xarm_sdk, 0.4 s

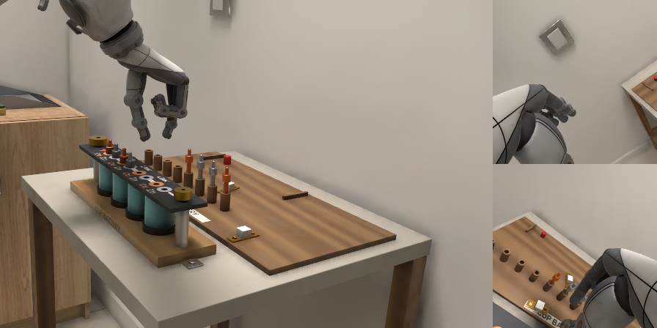R 525 -74 130, 1 -1 -100, 100 -1 1, 11, tips 15 31 134, 16 70 136, 7 46 78, -10 43 71. L 540 343 305, 0 0 -100, -100 0 0, 104, tips 9 10 133, 25 -112 135, 6 -113 135, -11 -113 131. Base. Camera 111 -868 343, 58 76 -28, 81 -59 7
right.set_servo_cartesian([525.3, -73.8, 129.7, 179.3, 0.4, 89.2])
right.set_gripper_position(90)
right.move_thumb(15.3, 30.7, 134.2)
right.move_index(16.5, 69.7, 135.8)
right.move_middle(7.0, 46.1, 78.3)
right.move_ring(-10.5, 43.4, 70.8)
left.set_servo_cartesian([539.6, 342.6, 304.8, 179.9, 0.0, -90.0])
left.set_gripper_position(850)
left.move_thumb(8.8, 10.0, 133.1)
left.move_index(24.9, -112.4, 134.9)
left.move_middle(6.5, -112.6, 135.3)
left.move_ring(-11.3, -113.2, 131.3)
base.move(0.0, 0.0, 0.0)

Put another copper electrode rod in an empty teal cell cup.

right.set_servo_cartesian([593.2, -50.0, 109.4, 178.2, 0.0, 89.3])
right.set_gripper_position(91)
right.move_thumb(15.4, 30.6, 134.2)
right.move_index(16.8, 69.7, 135.7)
right.move_middle(7.0, 46.7, 79.5)
right.move_ring(-10.5, 43.4, 70.9)
left.set_servo_cartesian([539.9, 342.7, 304.7, 179.9, 0.0, -90.0])
